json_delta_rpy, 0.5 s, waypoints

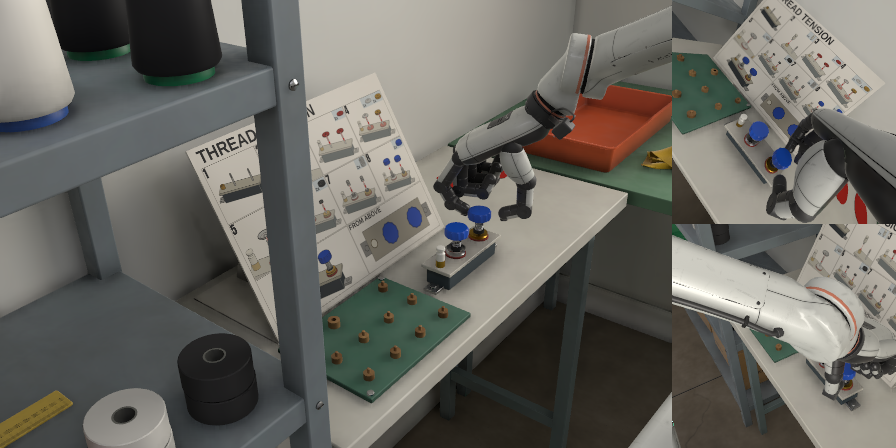R 540 -93 68, 0 0 -100, 93 37 0, 27, tips 24 33 155, 23 100 157, 9 62 105, -14 57 94, -31 56 84. Base. Camera -41 831 656, 62 -62 -48, -72 -69 -5

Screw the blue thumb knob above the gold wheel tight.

{"arm": {"position": {"x": 3.8, "y": 8.1, "z": 0.1}, "rotation": {"roll": -0.2, "pitch": -0.2, "yaw": 0.3}, "grip": 0.17, "thumb": {"thumb_x": -0.1, "thumb_y": 4.0, "thumb_z": 0.0}, "index": {"index_x": 0.4, "index_y": -3.1, "index_z": 0.4}, "middle": {"middle_x": -0.2, "middle_y": 0.2, "middle_z": -0.5}, "ring": {"ring_x": 0.0, "ring_y": 0.0, "ring_z": 0.1}, "little": {"little_x": 0.7, "little_y": 0.1, "little_z": -0.4}}, "base": {"forward": 0.1, "left": 0.1, "turn_left": 0.0}}
